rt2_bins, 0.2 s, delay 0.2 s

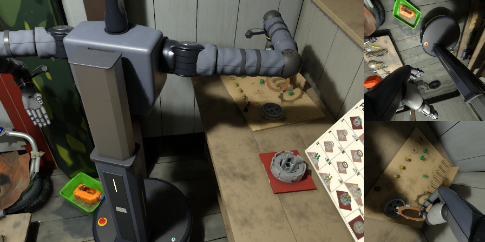R 449 -529 1001, -45 -43 -78, 80 18 -57, 0, tips 15 39 124, 17 52 126, 7 45 62, -10 43 56, -22 42 51. L 11 376 912, -63 -77 -9, -1 -11 99, 96, tips 15 12 123, 21 -106 124, 4 -106 125, -13 -107 122, -28 -104 102. Base. Camera -802 -437 1798, 70 19 -69, 25 -97 -1

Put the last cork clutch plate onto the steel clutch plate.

0 93 120 121 122 148 122 255 128 128 128 128 128 128 128 128 128 128 128 128 128 128 128 128 128 128 128 128 128 0 128 128 128 128 128 128 128 128 128 128 128 128 128 128 128 128 128 128
